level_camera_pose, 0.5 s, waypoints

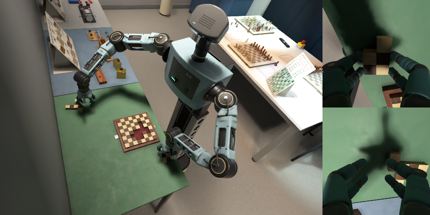R -302 1037 822, 1 100 0, -98 1 -22, 34, tips 19 -25 131, 19 25 131, -19 25 131, -19 -25 131. L 226 1072 537, 0 100 0, -99 0 -15, 47, tips 19 32 131, 19 -32 131, -19 -31 131, -19 32 131. Base. Camera 1101, 14 76 63, 98 -18 0
R425759455501600500402501478034t500500500i500500500m500500500r500500500 L557768384500600500401500485047t500500500i500500500m500500500r500500500 B500500500

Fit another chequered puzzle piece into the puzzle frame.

R405761466500600500401500484034i500499500m500499500 L545759391500600500402500519032t500495499i500510498m500510498r500491498
